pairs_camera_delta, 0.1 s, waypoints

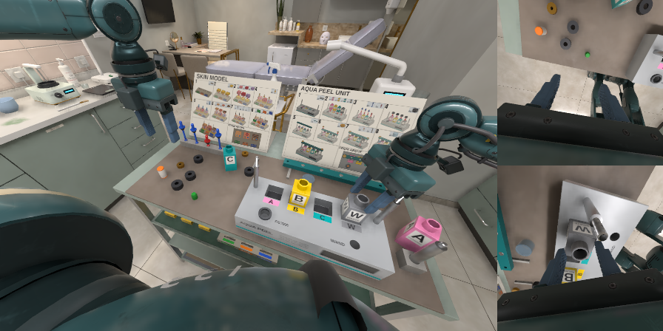R 275 79 396, -17 73 66, 10 68 -73, 48. L -209 -78 399, -1 73 68, 93 26 -26, 64. Base. Camera 479, 0 -73 -68

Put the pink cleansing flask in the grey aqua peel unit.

R: position x=+7 y=-34 z=-33 rotation rx=+0.1 ry=+0.0 rz=+0.0 | L: position x=+0 y=+0 z=+0 rotation rx=+0.0 ry=+0.1 rz=-0.9 | base forward=+0 left=+0 turn_left=+0.0
